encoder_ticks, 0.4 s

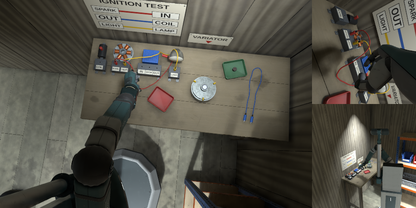R joints -65 38 111 -13 -34, 317 527 111, 39 3 -92, -2 100 2, 12, tips 17 28 107, 17 66 108, 6 44 74. Torso joints 684. Base. Camera 330 216 1222, 4 17 -98, 97 -25 -1
1313,2480,3315,1899,1663,12,17,28,107,17,66,108,6,44,74,684,0,0,2048

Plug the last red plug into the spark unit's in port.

1348,2611,3244,1874,1719,12,17,28,107,17,67,108,6,43,74,684,0,0,2048
